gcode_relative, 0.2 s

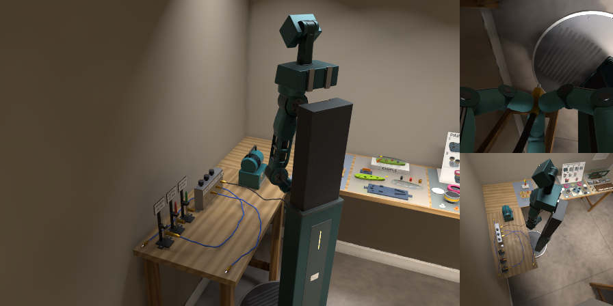R 158 -111 737, 22 20 -95, -98 5 -22, 8, tips 0 -12 135, 10 6 135, -11 7 136. Base. Camera -1116 1014 1930, 78 -46 -43, -50 -86 1

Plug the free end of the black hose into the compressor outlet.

G91 G1 X-0.1 Y-7.0 Z33.1 A-7.4 B-1.5 C7.4 S0.0
